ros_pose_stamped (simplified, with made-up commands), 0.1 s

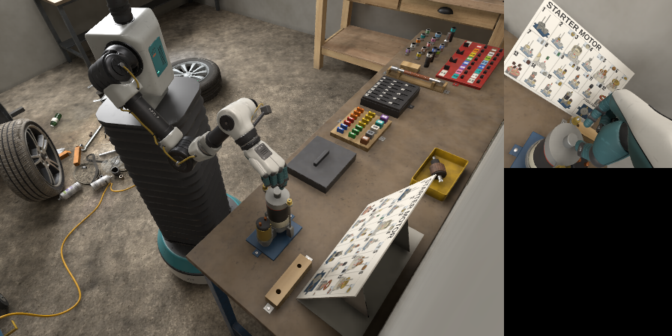R 536 -336 242, 10 -7 -99, 86 -50 12, 11, tips 15 28 125, 15 66 126, 7 43 74, -10 40 66, -21 39 60. Base. Camera 684 -927 970, -23 64 -73, 97 24 -10
pose: {position: {x: 0.5362, y: -0.3358, z: 0.2425}, orientation: {x: 0.866, y: 0.497, z: 0.026, w: 0.054}}
gripper: {position: 0.0115}
thumb: {thumb_x: 0.0148, thumb_y: 0.0280, thumb_z: 0.1246}
index: {index_x: 0.0153, index_y: 0.0659, index_z: 0.1255}
middle: {middle_x: 0.0065, middle_y: 0.0431, middle_z: 0.0740}
ring: {ring_x: -0.0099, ring_y: 0.0402, ring_z: 0.0657}
little: {little_x: -0.0214, little_y: 0.0390, little_z: 0.0596}
base: {forward: 0.0000, left: 0.0000, turn_left: 0.000}

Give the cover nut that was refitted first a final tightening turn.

pose: {position: {x: 0.5487, y: -0.3427, z: 0.2423}, orientation: {x: 0.796, y: 0.602, z: 0.037, w: 0.049}}
thumb: {thumb_x: 0.0147, thumb_y: 0.0277, thumb_z: 0.1246}
index: {index_x: 0.0156, index_y: 0.0666, index_z: 0.1253}
middle: {middle_x: 0.0057, middle_y: 0.0433, middle_z: 0.0740}
little: {little_x: -0.0208, little_y: 0.0391, little_z: 0.0591}
